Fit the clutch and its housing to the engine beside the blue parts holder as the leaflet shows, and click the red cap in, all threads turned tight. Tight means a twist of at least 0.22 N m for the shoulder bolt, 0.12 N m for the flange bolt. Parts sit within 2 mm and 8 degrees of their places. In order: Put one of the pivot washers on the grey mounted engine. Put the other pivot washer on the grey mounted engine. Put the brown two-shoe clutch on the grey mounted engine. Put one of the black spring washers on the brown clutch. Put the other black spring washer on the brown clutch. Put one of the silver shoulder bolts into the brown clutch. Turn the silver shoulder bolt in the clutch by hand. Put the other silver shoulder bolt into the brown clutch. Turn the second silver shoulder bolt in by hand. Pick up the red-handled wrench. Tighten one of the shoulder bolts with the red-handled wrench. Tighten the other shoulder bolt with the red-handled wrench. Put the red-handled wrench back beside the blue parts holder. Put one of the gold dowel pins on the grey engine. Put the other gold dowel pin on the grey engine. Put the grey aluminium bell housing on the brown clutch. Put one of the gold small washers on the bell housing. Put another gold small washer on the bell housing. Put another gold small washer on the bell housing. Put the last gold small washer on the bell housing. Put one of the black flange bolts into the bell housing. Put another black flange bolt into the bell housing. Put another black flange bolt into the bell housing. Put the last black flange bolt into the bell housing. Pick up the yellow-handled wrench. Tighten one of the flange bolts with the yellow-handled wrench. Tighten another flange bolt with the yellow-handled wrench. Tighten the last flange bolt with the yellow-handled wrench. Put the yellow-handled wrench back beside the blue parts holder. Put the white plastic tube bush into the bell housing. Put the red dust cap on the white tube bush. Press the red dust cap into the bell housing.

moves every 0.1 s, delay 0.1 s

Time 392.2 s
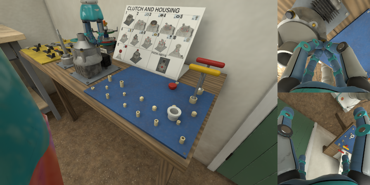C537 R600452233500600499432500573126t500427623i572500623m500572623r428500623e606425166 L458539380500600500561500579006t500509623i510500623m500489623r490500623e406459336 E547537

L499498500
L499498501
hold
L500499501
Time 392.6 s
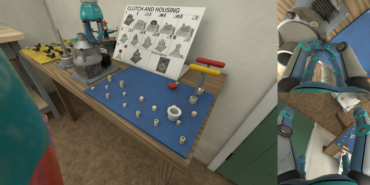C537 R600452233500600499432500573126t500427623i572500623m500572623r428500623e606425166 L457539381500600500561500579006t500509623i510500623m500489623r490500623e406459336 E547537

hold
L500500500
L499501499
hold
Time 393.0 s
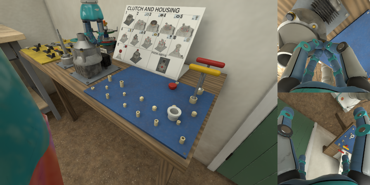C537 R600452233500600499432500573126t500427623i572500623m500572623r428500623e606425166 L458539381500600500561500579006t500509623i510500623m500489623r490500623e406459336 E547537

hold
hold
hold
hold
L500498500
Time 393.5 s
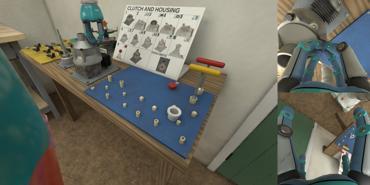C537 R600452233500600499432500573126t500427623i572500623m500572623r428500623e606425166 L457540381500600500561500579006t500509623i510500623m500489623r490500623e406459336 E547537

L500498501
L500499501
L500500500
L500501499
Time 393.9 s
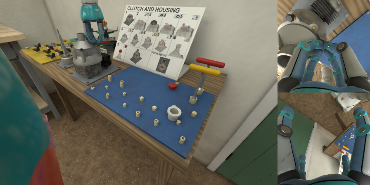C537 R600452233500600499432500573126t500427623i572500623m500572623r428500623e606425166 L457540381500600500561500579006t500509623i510500623m500489623r490500623e407459336 E547537

hold
Li491499496m500508496r511499494
Li491499496r511499494
Li491499495r510499494
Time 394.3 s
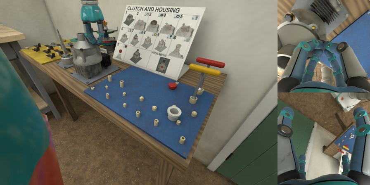C537 R600452233500600499432500573126t500427623i572500623m500572623r428500623e606425166 L458540381500600500561500579006t500509623i510500623m500489623r490500623e407459336 E547537

Li491499495r510499494
Li491499495r510499494
Li491499495r510499494
L500500500i491499495r510499494
L500501500t500496498i491499496r510499495
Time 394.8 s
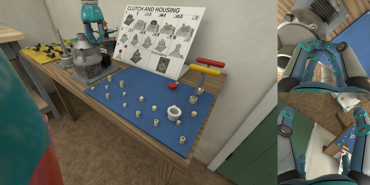C537 R600452233500600499432500573126t500427623i572500623m500572623r428500623e606425166 L458540381500600500561500579006t500509623i510500623m500489623r490500623e407459336 E547537

L499501499i491498496r510499495
L499500499i491498495r510499495
Li491498495r510499494
Li491498495r510498495
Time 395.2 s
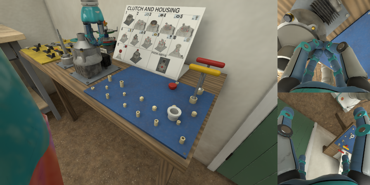C537 R600452233500600499432500573126t500427623i572500623m500572623r428500623e606425166 L458541381500600500561500579006t500509623i510500623m500489623r490500623e407460336 E547537

Li491498495r510498495
Li491498495r510498495
Li491498495r510498494
Lt500497498i493499496m500506497r508499496
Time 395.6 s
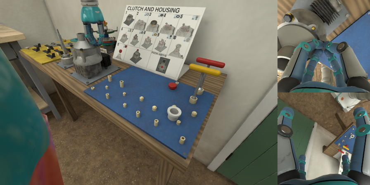C537 R600452233500600499432500573126t500427623i572500623m500572623r428500623e606425166 L458541381500600500561500579006t500509623i510500623m500489623r490500623e407460336 E547537

Lt500499500i498500499m500502499r503500499
Lt500501500i501500500m500499500r499500500
Lt500502500i502500500m500498500r498500500
Lt500503500i503500500m500497500r497500500
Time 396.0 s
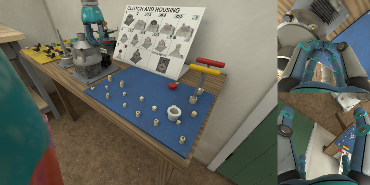C537 R600452233500600499432500573126t500427623i572500623m500572623r428500623e606425166 L458541381500600500561500579008t500510624i511500623m500489623r489500623e407460336 E547537

Lt500503500i503500500m500497500r497500500
Lm500497500r498500500
Li503500500r500500499
Lm500498500
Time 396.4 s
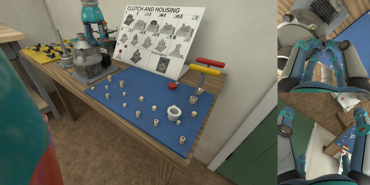C537 R600452233500600499432500573126t500427623i572500623m500572623r428500623e606425166 L458541381500600500561500579014t500513624i514500623m500486622r486500623e407460336 E547537

Lm500498501r501500500
Lm500498501
Li502500501
L499500500m500497501
L499499500t500505500i506500501m500493501r496500500
L499496499t500513499i515500500m500483500r488500500
L499493499t500515499i521500499m500477500r485500500
L499490499i519500499m500478499
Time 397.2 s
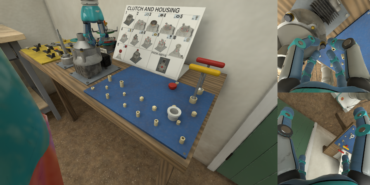C537 R600452233500600499432500573126t500427623i572500623m500572623r428500623e606425166 L458540381500600500561500579031t500522623i522500623m500478622r480500623e407459336 E547537

L501490498500501500500t500505500i506500500m500483500
L509490494500503499500i498500501m500497501
L520491488500505499500m500508501
L532493481500508500500m500510501
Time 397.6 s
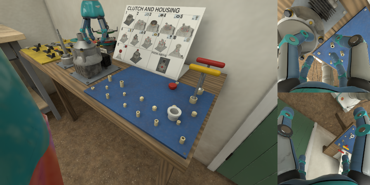C537 R600452233500600499432501573126t500427623i572500623m500572623r428500623e606425166 L460536379500600500563500577055t500529623i532500623m500461623r471500623e406458336 E547537

L541495474500510500500i498500500m500508500e515504509
L544497472500511500500e520504511
L542498474500511500500
L534498478500509500500
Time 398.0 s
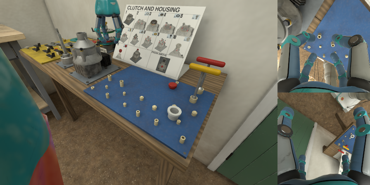C537 R600452233500600499432500573126t500427623i572500623m500572623r428500623e606425166 L477534369500600500574500567046t500529623i530500623m500470623r471500623e412459339 E547537

L527499483500506500500
L525499483500506500500
L530499481500508499500
L540499475500510499500
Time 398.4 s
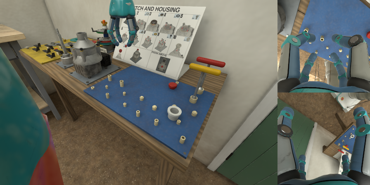C537 R600452233500600499432501573126t500427623i572500623m500572623r428500623e606425166 L490534361500600500581500559046t500529623i530500623m500470623r471500623e420462343 E547537

L548499470500511500500
L550499468500512500500e546509510
L547500470500512500500e545507507
L538499475500510500500
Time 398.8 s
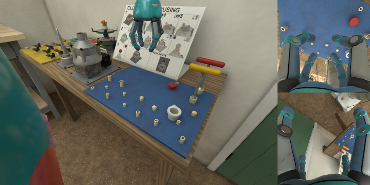C537 R600452233500600499432501573126t500427623i572500623m500572623r428500623e606425166 L510535348500600500590500544046t500529623i530500623m500470623r471500623e436466348 E547537

L529499481500507500500
L525499483500506499500
L527499483500507499500
L535499478500509500500
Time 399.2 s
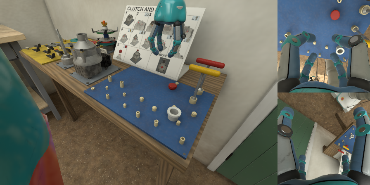C537 R600452233500600499432501573126t500427623i572500623m500572623r428500623e606425166 L523535340500600500594500533046t500529623i530500623m500470623r471500623e450469349 E547537

L542499473500510500500
L543499472500510500500
L538499475500510500500
L527499482500507499500
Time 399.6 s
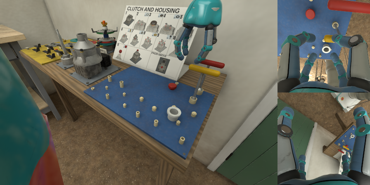C537 R600452233500600499432500573126t500427623i572500623m500572623r428500623e606425166 L541536329499600500598501519046t500529623i530500623m500470623r471500623e468472346 E547537

L516499489500504499500
L508498494
L504498497500502500500
L501498499500501500500
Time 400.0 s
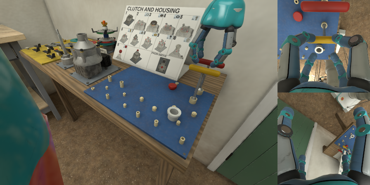C537 R600452233500600499432501573126t500427623i572500623m500572623r428500623e606425166 L547536325500600500599500513046t500529623i530500623m500470623r471500623e477473343 E547537

L500499499
hold
hold
L499504499
L499509499
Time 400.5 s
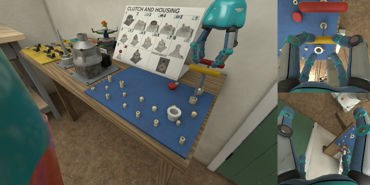C537 R600452233500600499432500573126t500427623i572500623m500572623r428500623e606425166 L548536325500600500599500513046t500529623i530500623m500470623r471500623e477473343 E547537

L499513500500501500500
L500515500
L500512499
L499507499
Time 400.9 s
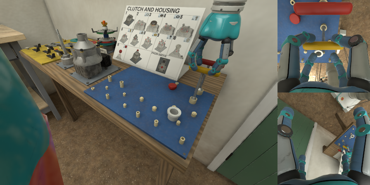C537 R600452233500600499432500573126t500427623i572500623m500572623r428500623e606425166 L548542325500600500599500512046t500529623i530500623m500470623r471500623e478476343 E547537

L499503499
hold
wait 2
L499498500t500495500i495500500m500505500r505500500
hold
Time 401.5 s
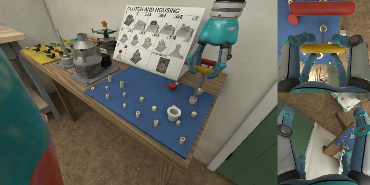C537 R600452233500600499432500573126t500427623i572500623m500572623r428500623e606425166 L548544325500600500599500512046t500529623i530500623m500470623r471500623e478478343 E547537

Lt500495500i495500500m500505500
Lt500495500i495500500m500505500r505500500
Lt500495500i495500500m500505500r505500500
Lt500495500i495500500m500505500r505500500
